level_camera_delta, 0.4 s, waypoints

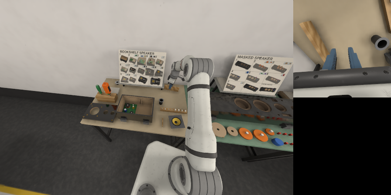R 231 670 665, -2 100 1, -53 0 -85, 28. Base. Head 21 51. Camera 806, 0 78 62, 100 0 0

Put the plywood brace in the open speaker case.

R561525569500475497500
